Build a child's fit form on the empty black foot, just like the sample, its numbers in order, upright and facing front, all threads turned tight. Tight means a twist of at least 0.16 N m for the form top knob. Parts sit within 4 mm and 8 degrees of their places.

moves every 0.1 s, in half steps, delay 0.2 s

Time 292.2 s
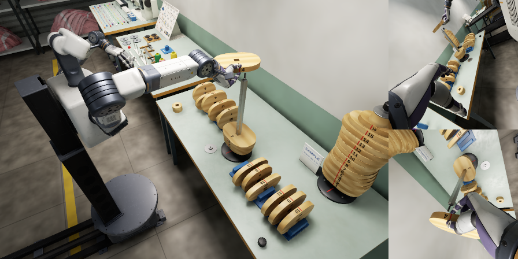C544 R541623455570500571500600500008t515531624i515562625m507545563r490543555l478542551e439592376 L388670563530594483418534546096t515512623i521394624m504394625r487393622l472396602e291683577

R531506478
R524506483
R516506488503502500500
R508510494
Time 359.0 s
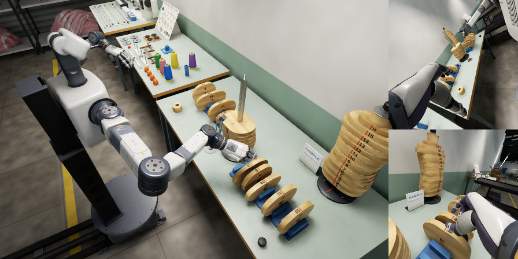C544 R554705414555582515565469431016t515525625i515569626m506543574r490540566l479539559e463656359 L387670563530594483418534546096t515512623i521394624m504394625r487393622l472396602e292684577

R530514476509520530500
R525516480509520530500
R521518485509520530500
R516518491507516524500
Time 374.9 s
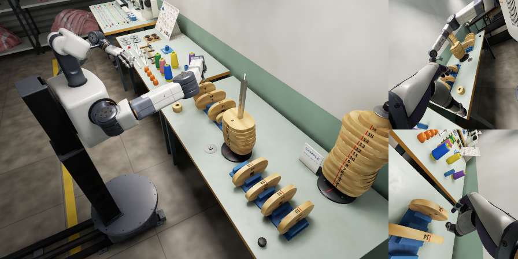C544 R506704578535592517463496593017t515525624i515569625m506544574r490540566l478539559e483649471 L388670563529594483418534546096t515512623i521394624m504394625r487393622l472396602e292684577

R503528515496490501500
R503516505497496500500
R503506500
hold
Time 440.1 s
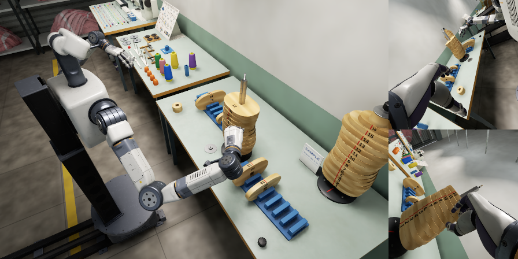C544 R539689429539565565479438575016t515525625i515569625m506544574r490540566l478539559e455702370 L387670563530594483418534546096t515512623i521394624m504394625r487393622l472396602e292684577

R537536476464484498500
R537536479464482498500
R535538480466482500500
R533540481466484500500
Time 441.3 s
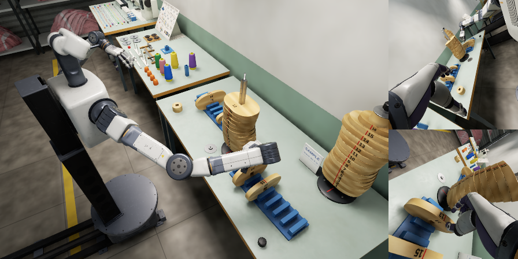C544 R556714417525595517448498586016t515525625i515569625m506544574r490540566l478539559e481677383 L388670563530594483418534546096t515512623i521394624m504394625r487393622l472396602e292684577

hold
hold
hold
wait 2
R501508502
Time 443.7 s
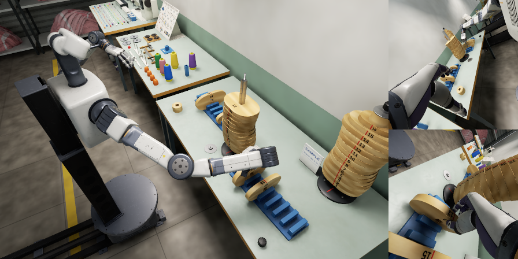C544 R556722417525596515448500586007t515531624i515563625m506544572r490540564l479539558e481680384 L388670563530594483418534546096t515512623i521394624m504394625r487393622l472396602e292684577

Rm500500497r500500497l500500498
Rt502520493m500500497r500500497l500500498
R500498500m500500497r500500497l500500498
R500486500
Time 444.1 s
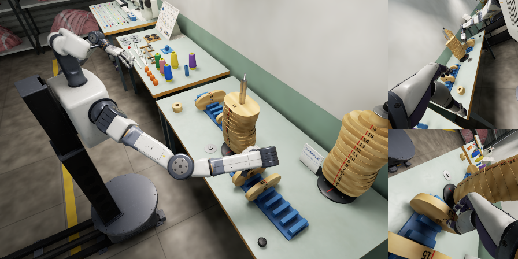C544 R556722417525596515448500586007t515532624i515563625m506544568r490540560l479540555e481680384 L388670563530594483418534546096t515512623i521394624m504394625r487393622l472396602e292684577

R500472500m500500497r500501498l500501498
R500454500
R498444501500498500500m500500497r500501498l500501498
R498438501498496497500
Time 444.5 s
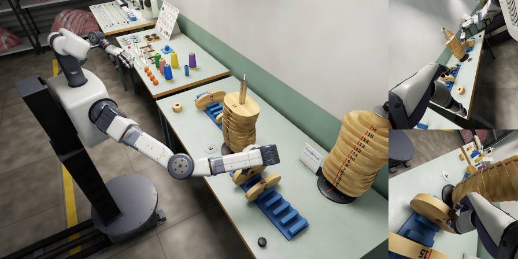C544 R556717417525596515448500585007t515532624i515563625m506544565r490541558l478541552e481678384 L388670563530594483418534546096t515512623i521394624m504394625r487393622l472396602e292684577

R502436503493492490500
R506424508487486485500m500501499r499501499l500501500
R508412514480480482500
R511406522476478480500
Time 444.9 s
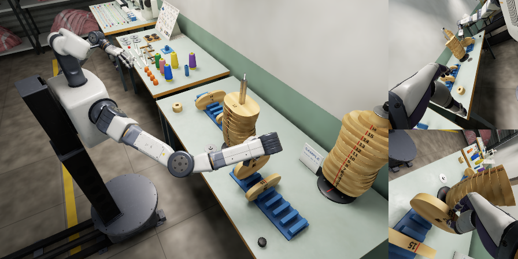C544 R557703417530595512443508582007t515532624i515563625m506544563r490541556l478541551e483673384 L388670563530594483418534546096t515512623i521394624m504394625r487393622l472396602e292684577

R513404528475476479500e524454534
R513404532474474477500e523448535
R512408533475474476500e518444529
R508410539477474475500e514448527
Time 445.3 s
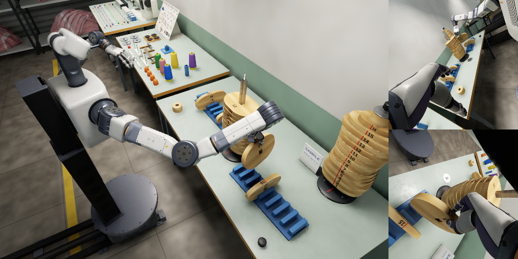C544 R560682422544590501433532567007t516532624i515563625m506545563r490542556l478542551e488664391 L388670563529594483418534546096t515512623i521394624m504394625r487393622l472396602e292684577

R505410538480474475500e510444525 Le499500498
R503410542481472474500e505446521
R499412543485470472500e506452518
R491414543487470472500e500456510
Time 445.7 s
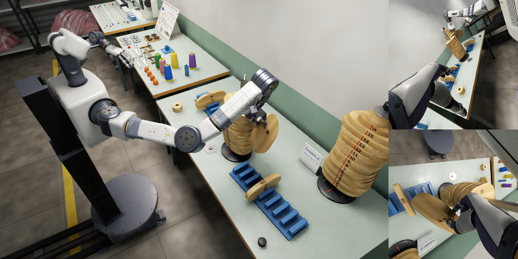C544 R562663431560580498429554546007t516532624i515563625m506545563r490542556l478542551e491652397 L388670563529594483418534546096t515512623i521394624m504394625r487393622l472396602e292684577

R489416543490470473500e496458505
R485420540494472470500
R480422541495470469500
R473426539497470468500e493478490
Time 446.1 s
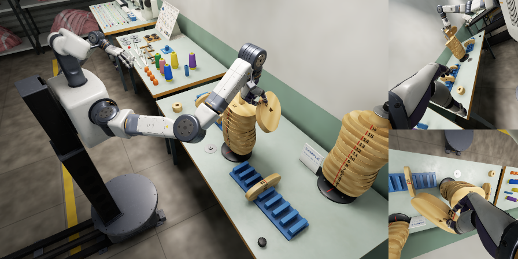C544 R561644440575566507435571526007t516532624i515563625m506545563r490542556l478542551e491644398 L388670563530594483418534546096t515512623i521394624m504394625r487393622l472396602e292684577

R470432536498470470500e490478483
R467438533501470470500
R466442532502470469500t500520493i504479492r500501500
R464450528502470469500
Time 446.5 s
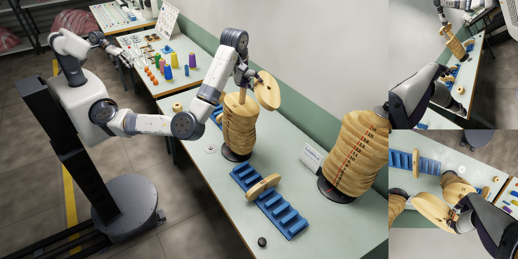C544 R555628449585547525449585511007t516532624i515563625m506545563r490542556l478542551e489640396 L387670563530594483418534546096t515512623i521394624m504394625r487393622l472396602e292684577

R460456526504472470500
R457462523504472470500
R456472521502472469500
R457486519503470466500
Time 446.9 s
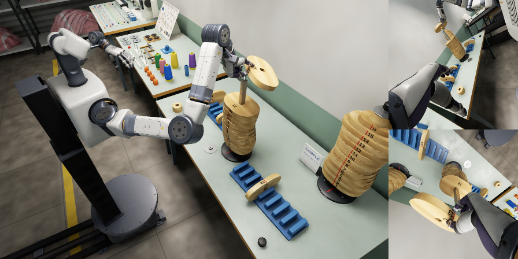C544 R546618456586527544468595504007t516532624i516563625m506545563r490543556l478542551e487641391 L388670563530594483418534546096t515512623i521394624m504394625r487393622l472396602e292684577

R460500516502472469500
R467518509502476472500
R476534505499478474500
R487536502499484481500
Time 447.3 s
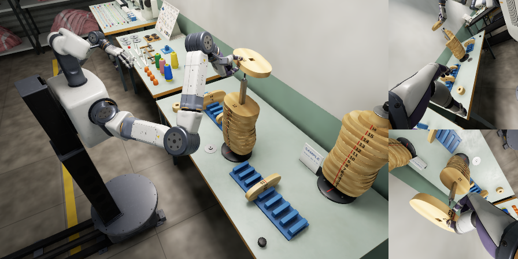C544 R538617460579507561490600501007t516532624i516563625m506545563r490543556l478542551e483646381 L388670563530594483418534546096t515512623i521394624m504394625r487393622l472396602e292684577

R496526501500492490500
R498514501
R498504501499498498500
hold
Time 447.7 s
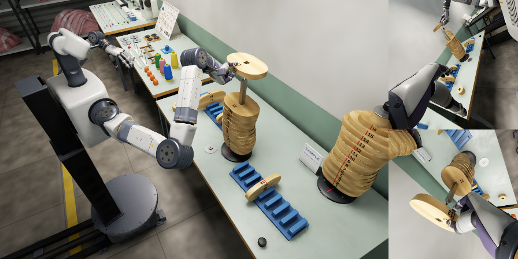C544 R536623460575500566500600500007t516532624i516563625m506545563r490543556l478542551e478650374 L388670563530594483418534546096t515512623i521394624m504394625r487393622l472396602e292684577

hold
hold
R500500500
hold
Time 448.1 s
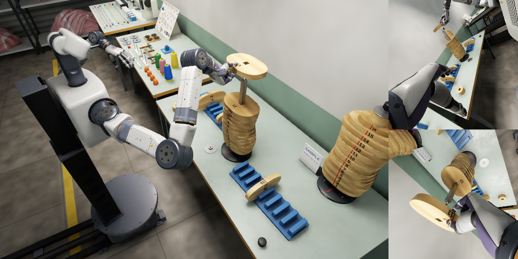C544 R536623460574500567500600499007t515532624i516563625m506545563r490543556l478542551e478650374 L388670563530594483418534546096t515512623i521394624m504394625r487393622l472396602e292684577

hold
hold
R500508500500500500500
R500518500500498503500
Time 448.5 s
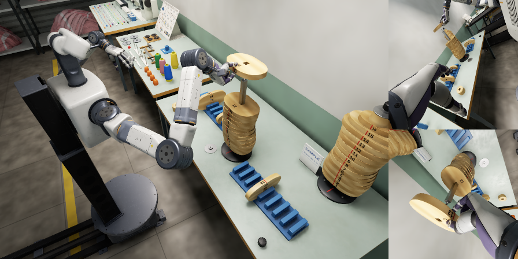C544 R536623461574501567500600499007t515532624i516563625m506545563r490543556l478542551e478650374 L388670563530594483418534546096t515512623i521394624m504394625r487393622l472396602e292684577

R500528500
R500532500500496503500
R500534500
R498532501
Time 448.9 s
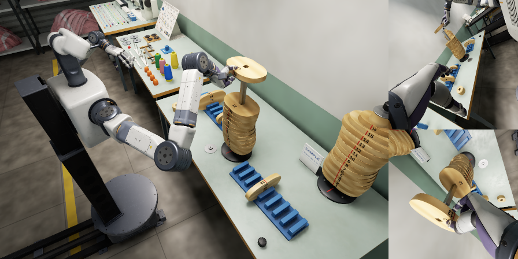C544 R536629461573503568498600499007t515532624i516563625m506545563r490543556l478542551e476651372 L388670563530594483418534546096t515512623i521394624m504394625r487393622l472396602e292684577

R500534500t502520493
R500534500
R499530498
R499522498
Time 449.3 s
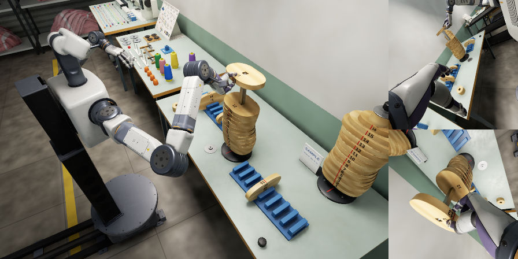C544 R536636461573503568497600499007t516532624i516563625m506545563r490543556l478542551e473652368 L388670563530594483418534546096t515512623i521394624m504394625r487393622l472396602e292684577

R498512501
hold
R500500500
hold
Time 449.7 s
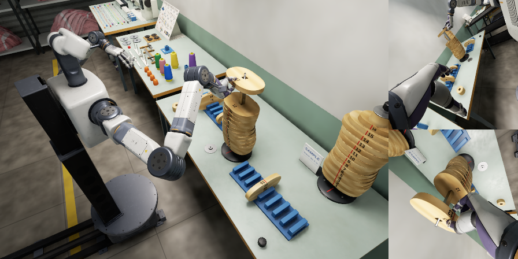C544 R536639461573503569497600499007t516532624i516563625m506545563r490543556l478542551e472652367 L388670563530594483418534546096t515512623i521394624m504394625r487393622l472396602e292684577

hold
R499508498
R499522498
R499540498
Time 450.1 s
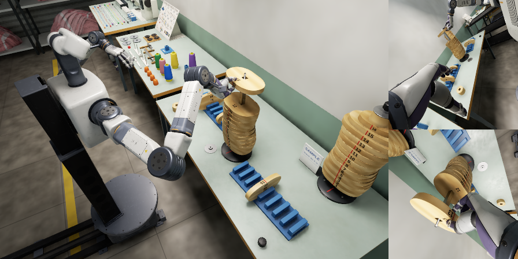C544 R536640461573503569497600499007t516532624i516563625m506545563r490543556l478542551e472653366 L388670563530594483418534546096t515512623i521394624m504394625r487393622l472396602e292684577

R497554500
R497560500
R497562500
R499556498
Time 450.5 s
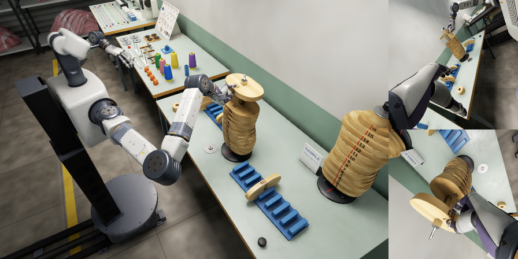C544 R535651461573503568497600499007t516532624i516563625m506545563r490543556l478542551e468653362 L388670563530594483418534546096t515512623i521394624m504394625r487393622l472396602e292684577

R499546498501500502500
R499532498
R499520498
R497512500
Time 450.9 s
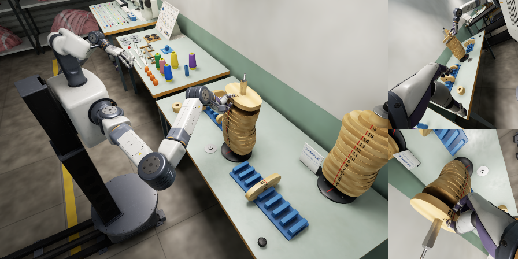C544 R535661460573503569497600499007t516532624i516563625m506545563r490543556l478542551e464653360 L388670563530594483418534546096t515512623i521394624m504394625r487393622l472396602e292684577

hold
hold
R500500500t501515495i502484494
Rt500505499i500495499
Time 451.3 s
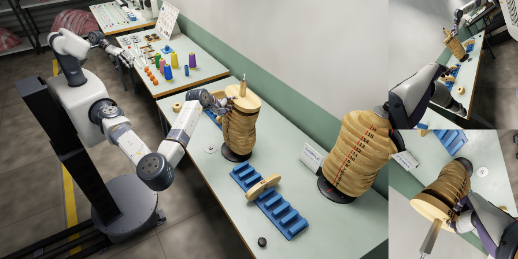C544 R535663460573503569497600499007t516532624i516563625m506545563r490543556l478542551e464653360 L388670563530594483418534546096t515512623i521394624m504394625r487393622l472396602e292684577

Rt500499500i500501500
Rt500497500i500503500
Rt500497500i500504500
Ri500504500
hold
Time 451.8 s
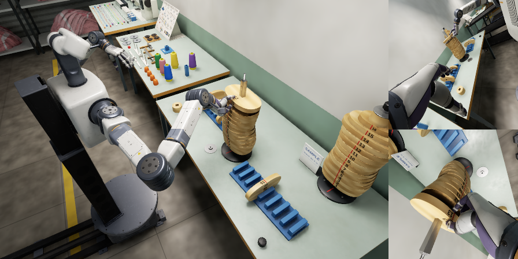C544 R535662460573503569497600499011t516528624i516564625m506545563r490543556l478542551e464653360 L387670563530594483418534546096t515512623i521394624m504394625r487393622l472396602e292684577

Ri500504500
Ri500505500
hold
Ri500506501
hold
R499506498i500506501
R491506494
R480506490
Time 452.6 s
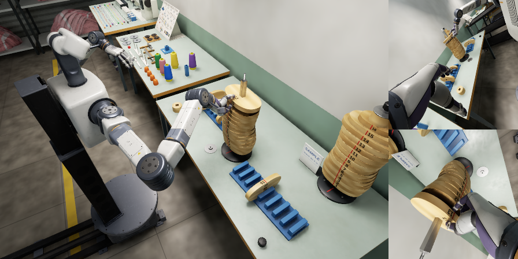C544 R535662460573503569497600499013t516527625i517566625m506545563r490543556l478542551e464653360 L387670563530594483418534546096t515512623i521394624m504394625r487393622l472396602e292684577

R472504485i499506501
R470502485e478502483
R469500488501502504500i500501500
R468500493501506509500t500498500i500496500m500499503r500499502l500499502
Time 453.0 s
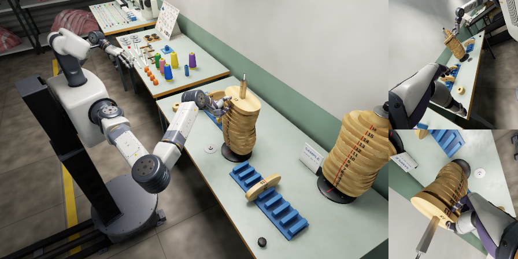C544 R530663458573503568497600499017t516527625i516573626m506545563r490543556l478542551e460652356 L388670563530594483418534546096t515512623i521394624m504394625r487393622l472396602e292684577

R467506509504512517500t499498500i499496499m500499506r500497503l500499503
R464510526509518523500m500500506r500498506l501498505
R465516544510522527500m500500506r500499504l500499503
R467522558509522530500m500500505r500500503l501498503
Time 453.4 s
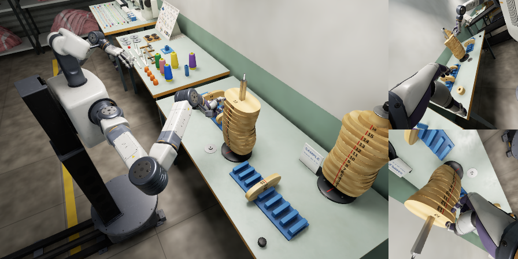C544 R523664459578509562486599504016t516526625i515569625m506544568r490540560l478541555e461653357 L387670563530594483418534546096t515512623i521394624m504394625r487393622l472396602e292684577

R472524567511520529500m500499504r500500502l501499503
R476526573511522529500m500500502r500500502
R481528577509522530500m500500502r500500502
R485528579509522530500r500500502l500500501
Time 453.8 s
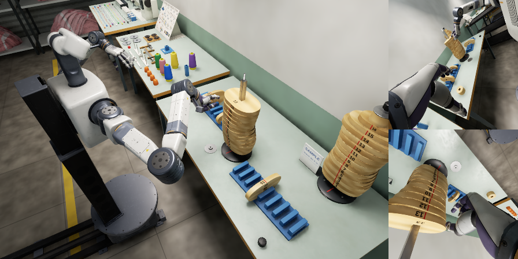C544 R516669472583523550466593515016t515526625i515569625m506543573r490540564l479539558e475655370 L387670563530594483418534546096t515512623i521394624m504394625r487393622l472396602e292684577

R488530580511522529500
R488530580511522529500
R492532579509520530500e539508585
R495532582509520530500
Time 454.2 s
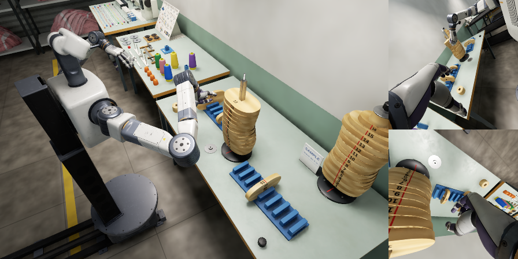C544 R514676489584538539450582529016t515526625i515569625m507543574r490540566l479539559e488658389 L388670563530594483418534546096t515512623i521394624m504394625r487393622l472396602e292684577

R498532583510522527500
R499534584508522529500
R502534582508522529500
R503536584511522529500
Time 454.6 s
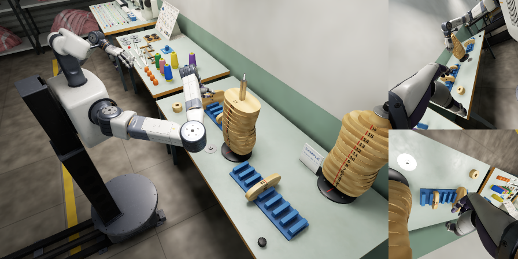C544 R513684507579554528439567543016t515525625i515569625m507543574r490540566l479539559e494661408 L388670563530594483418534546096t515512623i521394624m504394625r487393622l472396602e292684577

R503536584511520529500
R505536583508520529500
R508536583508522529500
R508538583511522529500
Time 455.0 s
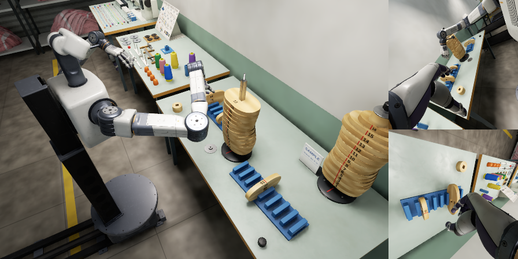C544 R514693525569569520434549557016t515525625i515569625m507543574r490540566l479539559e496665426 L388670563530594483418534546096t515512623i521394624m504394625r487393622l472396602e292684577

R508540583511522529500
R509538582510520527500
R508540580510520527500
R509542577510522527500e479512571
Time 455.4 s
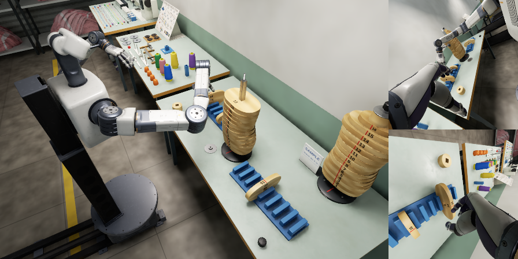C544 R515701543555582515436530571016t515525625i515569625m507543574r490540566l479539559e493670443 L388670563530594483418534546096t515512623i521394624m504394625r487393622l472396602e292684577

R508538570510522527500
R508536563510522527500
R506536550510520527500
R507532537509518523500
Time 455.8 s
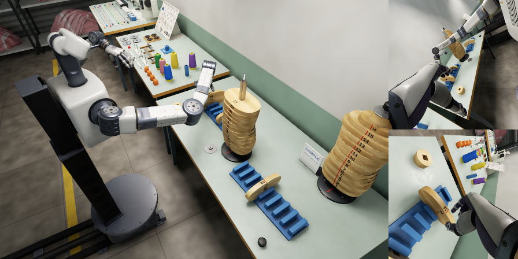C544 R516711558538592512444512582016t515525625i515569625m507543574r490540566l479539559e488673458 L387670563530594483418534546096t515512623i521394624m504394625r487393622l472396602e292684577

R505524521507514517500
R501514509505510511500
R501506502503506505500
hold
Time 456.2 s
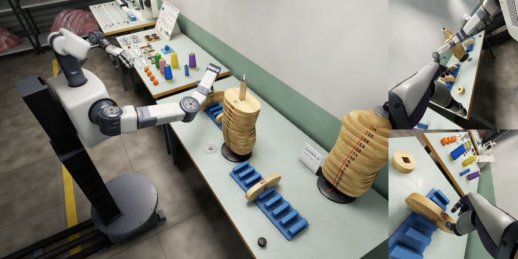C544 R516716564526595513453501588016t515525625i515569625m507543574r490540566l479539559e485676464 L388670563530594483418534546096t515512623i521394624m504394625r487393622l472396602e292684577

hold
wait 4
R502508499498500501500
R503516500500500503500
R501526502
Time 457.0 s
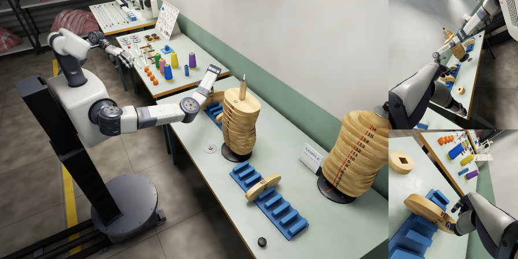C544 R516717564526596514453500589016t515525625i515569625m507543574r490540566l479539559e485676463 L387670563530594483418534546096t515512623i521394624m504394625r487393622l472396602e292684577

R500532500
R500528500
R500518500
R500510500
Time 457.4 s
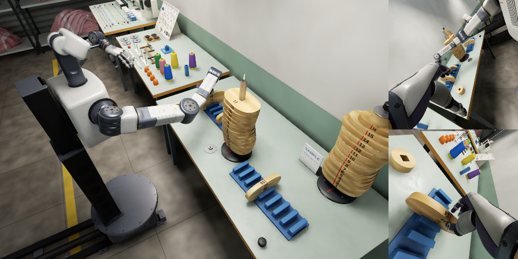C544 R517722564525596514453499588016t515525625i515569625m507543574r490540566l479539559e484679464 L388670563530594483418534546096t515512623i521394624m504394625r487393622l472396602e292684577

hold
hold
hold
Rt500505500i500496500
